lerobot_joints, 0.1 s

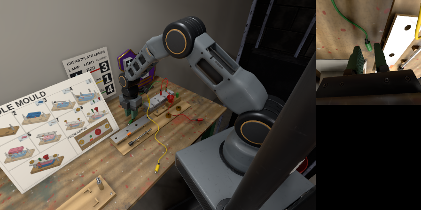R joints -26 49 88 10 44 -104, 509 245 49, -7 10 -99, -83 -55 1, 25. Torso joints 575. Base. Camera -120 401 618, 70 -34 -63, -45 -89 -2
{"j1.pos": -26.2, "j2.pos": 48.9, "j3.pos": 88.3, "j4.pos": 9.5, "j5.pos": 44.4, "j6.pos": -104.1, "grip.pos": 27, "t1.pos": 575.2, "forward.pos": 0.0, "left.pos": 0.0, "turn_left.pos": 0.0}

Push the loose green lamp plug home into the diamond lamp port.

{"j1.pos": -26.2, "j2.pos": 51.7, "j3.pos": 86.4, "j4.pos": 9.7, "j5.pos": 44.1, "j6.pos": -108.7, "grip.pos": 27, "t1.pos": 575.2, "forward.pos": 0.0, "left.pos": 0.0, "turn_left.pos": 0.0}
